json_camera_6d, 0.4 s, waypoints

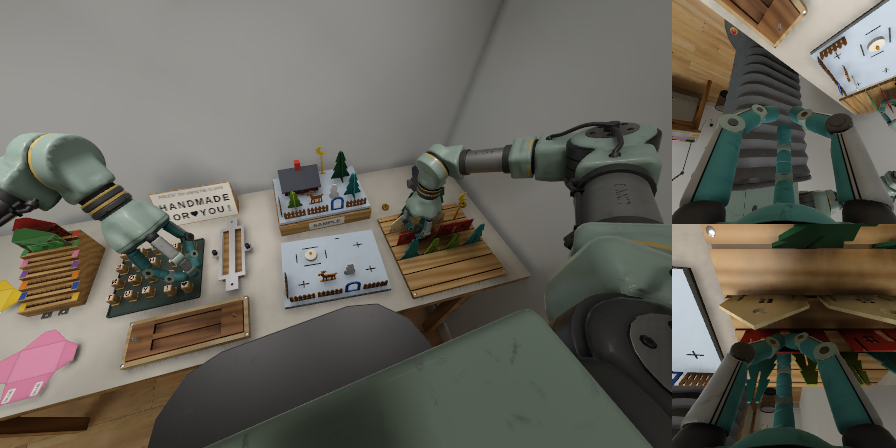R 245 21 768, 3 69 73, 96 18 -20, 2, tips 0 -6 148, 6 4 148, -11 7 147. L -277 86 470, 48 73 48, 12 -60 79, 14, tips 0 15 147, 13 -7 147, -13 -7 147. Base. Head -20 52. Camera 668, 0 -61 -79
{"right": {"position": [0.245, 0.021, 0.768], "rotation": [0.268, -0.706, 0.655, 0.963, 0.179, -0.202], "gripper": 0.002, "thumb": [0.000, -0.006, 0.148], "index": [0.006, 0.004, 0.148], "middle": [-0.011, 0.007, 0.147]}, "left": {"position": [-0.277, 0.086, 0.470], "rotation": [-0.867, 0.323, 0.380, 0.120, -0.603, 0.788], "gripper": 0.014, "thumb": [0.000, 0.015, 0.147], "index": [0.013, -0.007, 0.147], "middle": [-0.013, -0.007, 0.147]}, "base": [0.000, 0.000, 0.000], "head": [-0.349, 0.907]}

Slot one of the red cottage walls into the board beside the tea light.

{"right": {"position": [0.221, -0.014, 0.713], "rotation": [0.277, -0.698, 0.661, 0.961, 0.185, -0.208], "gripper": 0.026, "thumb": [0.000, 0.017, 0.131], "index": [-0.021, -0.012, 0.123], "middle": [0.019, -0.010, 0.124]}, "left": {"position": [-0.276, 0.086, 0.470], "rotation": [-0.867, 0.323, 0.380, 0.120, -0.603, 0.788], "gripper": 0.014, "thumb": [0.000, 0.016, 0.146], "index": [0.014, -0.008, 0.147], "middle": [-0.013, -0.007, 0.147]}, "base": [0.000, 0.000, 0.000], "head": [-0.348, 0.907]}
